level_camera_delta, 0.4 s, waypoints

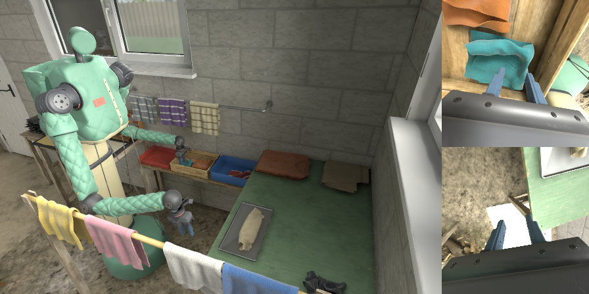R -221 1036 888, 22 97 -10, 89 -24 -38, 40. L -400 1306 1874, -1 100 -2, -38 -2 -92, 40. Base. Camera 1974, -3 53 85, 100 6 0

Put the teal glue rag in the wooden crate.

R500500500500500500500 L509444502538530492500 B500500500
